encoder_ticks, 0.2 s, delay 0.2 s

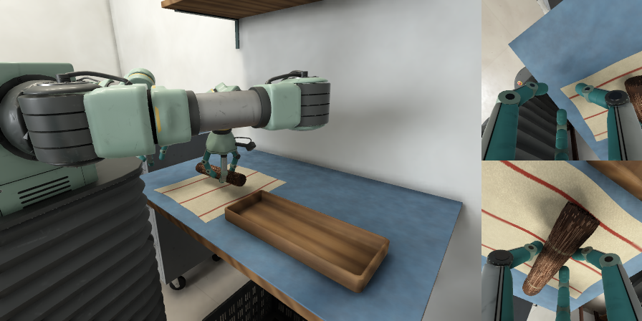R joints 91 42 -94 116 -123 93 62, 470 -153 59, 11 13 -99, -96 28 -7, 43, tips 0 -42 147, 19 15 144, -18 15 144. L joints 88 27 -81 119 -130 121 35, 404 79 99, 0 0 -100, 96 -28 0, 50, tips 0 33 147, 29 -16 146, -29 -16 146. Torso joints 262. Base. Camera -137 -584 368, 81 48 -33, 50 -86 -3
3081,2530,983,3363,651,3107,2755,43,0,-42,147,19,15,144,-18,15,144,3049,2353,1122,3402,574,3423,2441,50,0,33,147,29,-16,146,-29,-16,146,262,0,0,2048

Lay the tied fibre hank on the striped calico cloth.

3071,2531,981,3366,642,3100,2761,28,0,-21,141,16,1,140,-16,2,141,3049,2353,1122,3403,574,3423,2441,50,0,33,147,28,-17,147,-28,-17,147,262,0,0,2048
